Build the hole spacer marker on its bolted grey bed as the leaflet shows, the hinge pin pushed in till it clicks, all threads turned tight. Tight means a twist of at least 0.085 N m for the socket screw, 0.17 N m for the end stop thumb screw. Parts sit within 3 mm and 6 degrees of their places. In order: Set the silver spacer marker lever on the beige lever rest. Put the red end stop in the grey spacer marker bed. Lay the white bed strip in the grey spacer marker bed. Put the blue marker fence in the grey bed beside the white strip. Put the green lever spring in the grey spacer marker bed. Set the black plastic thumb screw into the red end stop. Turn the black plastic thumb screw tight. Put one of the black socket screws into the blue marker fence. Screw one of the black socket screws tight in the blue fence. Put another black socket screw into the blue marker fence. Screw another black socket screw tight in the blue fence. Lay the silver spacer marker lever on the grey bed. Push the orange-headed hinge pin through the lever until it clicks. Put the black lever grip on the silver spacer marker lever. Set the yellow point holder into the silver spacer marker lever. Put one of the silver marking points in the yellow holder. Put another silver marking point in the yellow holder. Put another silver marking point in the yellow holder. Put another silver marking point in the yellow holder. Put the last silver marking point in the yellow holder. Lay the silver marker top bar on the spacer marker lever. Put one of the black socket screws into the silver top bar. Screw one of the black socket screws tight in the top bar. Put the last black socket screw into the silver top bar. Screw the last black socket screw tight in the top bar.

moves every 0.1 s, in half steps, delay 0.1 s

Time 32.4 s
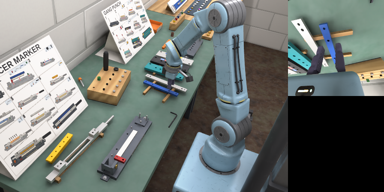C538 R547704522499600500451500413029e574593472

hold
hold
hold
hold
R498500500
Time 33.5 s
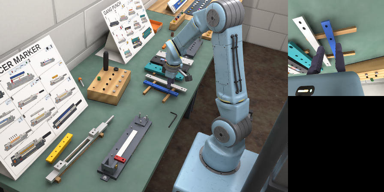C538 R546705524499600501450500413029e573594473

R458522528
R465528524
R478530515
R490526508500502500500
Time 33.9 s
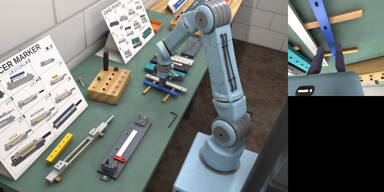C538 R538710530499600500450500413029e566599480

R498522501
R501514502
R503508503
hold
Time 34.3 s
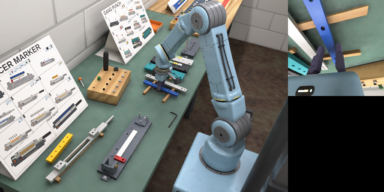C538 R537714530499600500449500414029e563601483

hold
hold
R500500500500500500471
hold
hold
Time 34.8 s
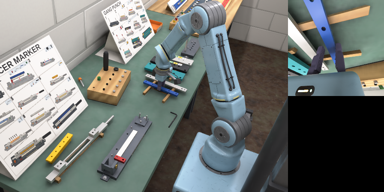C538 R537715531499600500449500414026e563601484

hold
hold
hold
hold
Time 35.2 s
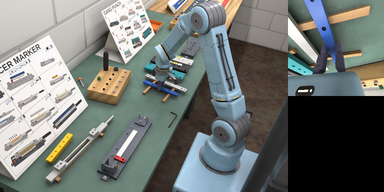C538 R537715531499600500449500414019e563601484

hold
R500490500
R497480495500502500500
R485474471500514500500
R471472443500530500500
R459470419500542500500
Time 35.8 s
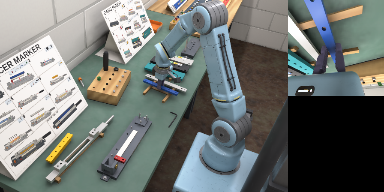C538 R536711528499600500446500416019e563599480

R451470409500550500500
R449474402500554500500
R449478402500554500500
R449480402498554500500
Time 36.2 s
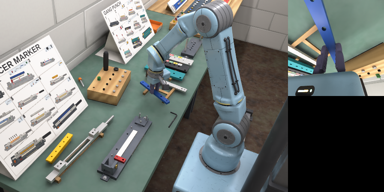C538 R526705508499600501419500441019e563595465

R449482402498554500500
R449486400500554500500
R447488400500556500500
R447492400498556500500
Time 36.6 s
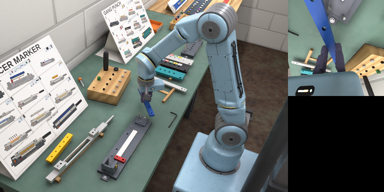C538 R515701487499600501403500478019e563592452

R447496400498556500500
R448502398500556500500
R451510403500552502500
R450524406500542502500
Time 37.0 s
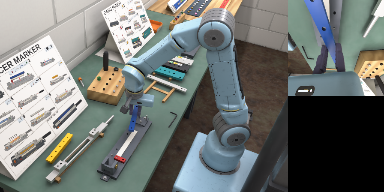C538 R504700464500600501402500520019e559593442

R456536416500528500500
R471544445500514500500e454524461
R485544471e460522477
R494528492e479514495
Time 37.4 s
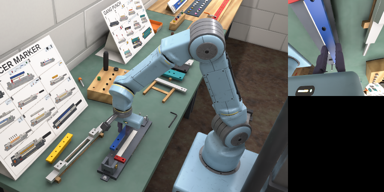C538 R495707446500600501409499541019e550598432

Re494506500
hold
hold
hold
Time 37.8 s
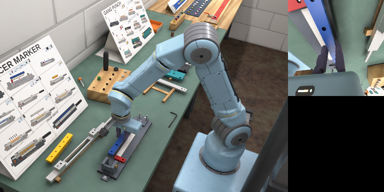C538 R494711445499600501409499541019e548599431

hold
R500502500
R500506500
R500510500
R500512500
R500512500
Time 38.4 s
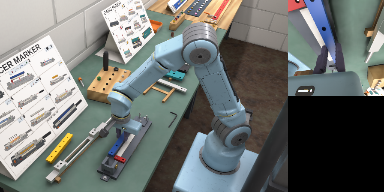C538 R494712445500600501409499541019e547600431

R500512500
R500508502
hold
hold
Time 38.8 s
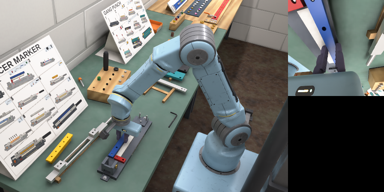C538 R494714445499600500409499541019e545601431

hold
R498502500500500498510
R498502500500500498508
hold
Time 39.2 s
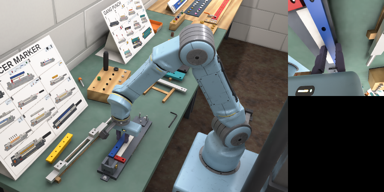C538 R494715445500600500409500541027e545601431

hold
R500498502
R498496501500500502500
R498490501
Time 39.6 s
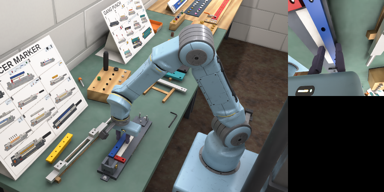C538 R494715445500600500409500541027e545601431

R500484502
R494480517
R482480547
R470478577500502500500
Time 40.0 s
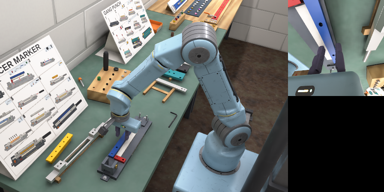C538 R493711448499600500409499541027e547600432

R463474596500504500500
R460472605500504500500
R460474605500504500500
R461474604500504500500
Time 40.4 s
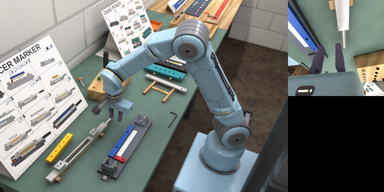C538 R484705469500600500410500544027e543602441

R458474607500504500500
R458476607500504500500
R460478605502504500500
R460480605502504500500
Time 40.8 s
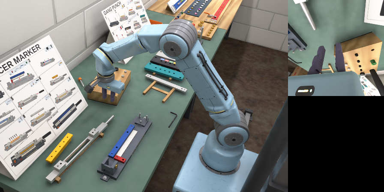C538 R475700492500600500411500546027e535607451

R460482607500504500500
R460484605500504502500
R461486604
R464492592502502500500
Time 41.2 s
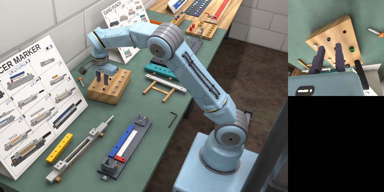C538 R466695515500600500413500549027e528617464

R471498571500504500500
R482498545
R493498519
hold
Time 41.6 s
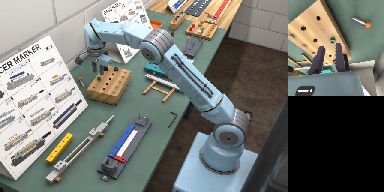C538 R461695529500600500414500550027e522627476

hold
hold
R503512503
R507524506
R507530506
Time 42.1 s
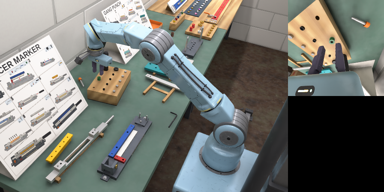C538 R461695529500600500414500550027e522628476

R505530503
R501528502
R502524500
R502516499
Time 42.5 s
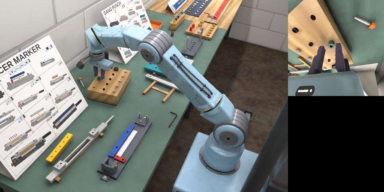C538 R462702530500600500414500550027e521629477

hold
R500502498
hold
hold
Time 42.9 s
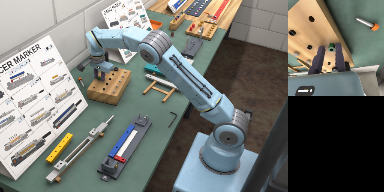C538 R463704530500600500413500550027e521630477

hold
R500500500502500500473
hold
hold
hold
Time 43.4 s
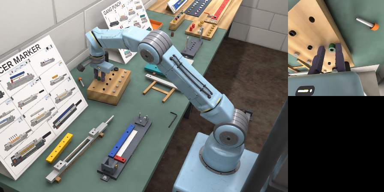C538 R463704529499600501414499550027e521629477

hold
hold
hold
hold
hold
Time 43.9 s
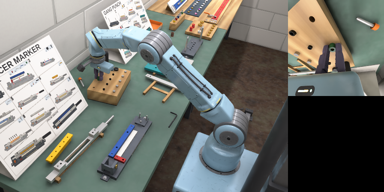C538 R463704529500600501414499550015e521629477

hold
hold
hold
R498494501
R498490501
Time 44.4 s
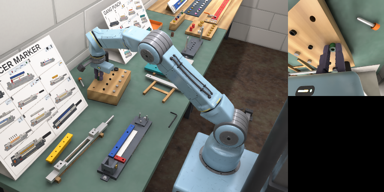C538 R463704529500600501414500550014e521629477

R498480501
R501474496
R519476476500498500500
R539482452
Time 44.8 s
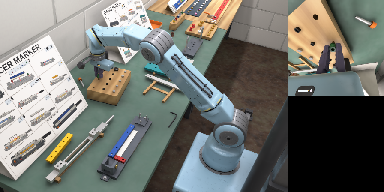C538 R463700529499600501413499550014e522628476

R554484433500496500500
R564486421
R571486415499496498500
R569490419499496498500
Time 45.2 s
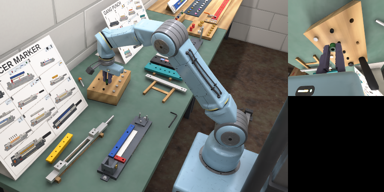C538 R476697514499600501412499548014e531614466

R569494419500496500500
R569494417500496500500
R570498415500496498500
R567504416500496498500
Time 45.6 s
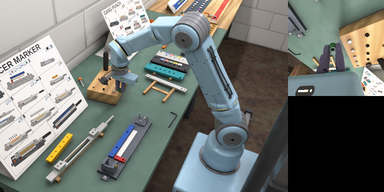C538 R491696496499600501411499545014e544602455

R567510418498496500500
R566520420498496500500
R560534427
R554546435500498498500
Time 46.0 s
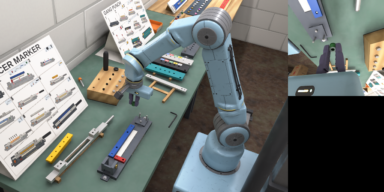C538 R506699478499600500409499542014e558594447

R535548460
R518544478
R504526493
hold
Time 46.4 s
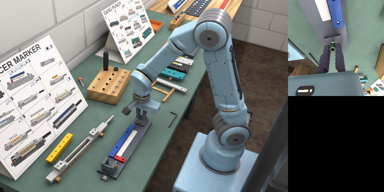C538 R513709470500600501409500542014e558594445

R500500502
hold
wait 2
R500502500
R500506500
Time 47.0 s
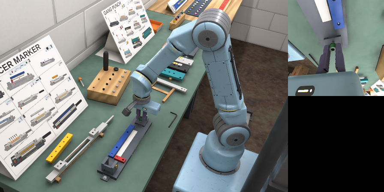C538 R513709471500600501409500542014e557594445

R500510500
R500512500
R500514500
R500514500
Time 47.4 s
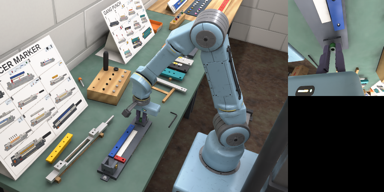C538 R513711471500600501409499542014e555595445

hold
R500502498500500502500
hold
hold
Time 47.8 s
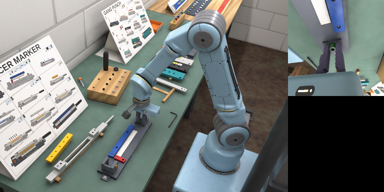C538 R513713471499600501409499542014e554596445

R500502500500500500519
hold
hold
hold
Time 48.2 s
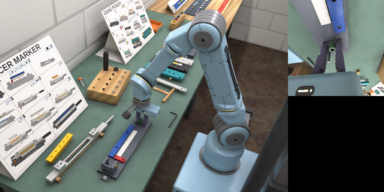C538 R513713470499600501409499542026e554596446

R498498500
R498496501
R497492503
R498484501
